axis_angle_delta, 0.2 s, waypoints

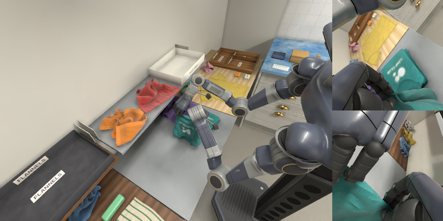R 590 5 223, 24 -3 -97, 12 99 0, 3, tips 16 43 122, 21 60 125, 4 61 125, -13 56 122, -27 58 109. L 457 20 223, 24 -3 -97, 12 99 0, 0, tips 16 -44 122, 20 -58 125, 4 -59 125, -13 -54 122, -27 -56 109. Base. Camera 238 622 978, 43 -56 -71, -84 -54 -8

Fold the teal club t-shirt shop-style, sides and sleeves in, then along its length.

right position: 0.0 0.0 0.0; gripper: 0.0; thumb: 0.1 1.2 -0.5; index: 0.0 -1.1 -0.4; middle: 0.0 -0.5 -0.2; ring: 0.0 0.0 0.0; little: 0.0 0.0 0.0
left position: 0.0 0.0 0.0; thumb: 0.1 -1.2 -0.5; index: 0.0 1.0 -0.3; middle: 0.0 0.3 -0.1; ring: 0.0 0.0 0.0; little: 0.0 0.0 0.0
base: 0.0 0.0 0.0
